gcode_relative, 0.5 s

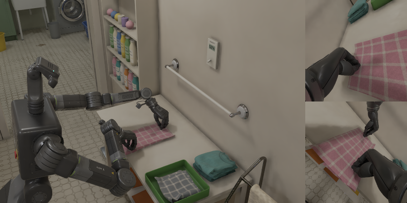R 468 54 754, 5 1 -100, 96 28 5, 0, tips 13 46 122, 22 48 125, 2 47 124, -12 47 122, -28 49 109. L 711 131 755, 3 -5 -100, -52 85 -5, 0, tips 13 -46 123, 21 -51 126, 4 -50 125, -12 -47 122, -28 -49 109. Base. Camera 1 -1249 1841, 37 78 -50, 90 -44 -2

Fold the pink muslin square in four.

T1 G91 G1 X27.0 Y-28.5 Z0.1 A0.0 B0.1 C5.0 S0.0
T1 M100 (thumb) 0.2 1.3 0.5
T2 G91 G1 X15.3 Y1.3 Z0.0 A0.0 B0.0 C4.9 S0.0
